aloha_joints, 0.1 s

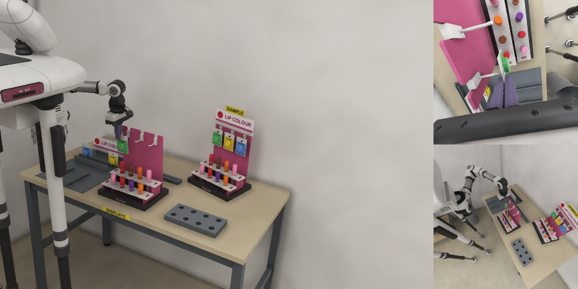R joints -63 102 76 132 74 91 19, 592 -31 257, 5 0 -100, -100 -1 -5, 1. Torso joints 675. Base. Camera -721 -1113 948, 84 38 -39, 44 -89 8
[-1.100, 1.783, 1.325, 2.296, 1.296, 1.592, 0.338, 0.01, 0.675, 0.000, 0.000, 0.000]

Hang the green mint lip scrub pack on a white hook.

[-1.081, 1.780, 1.342, 2.257, 1.311, 1.592, 0.362, 0.00, 0.675, 0.000, 0.000, 0.000]
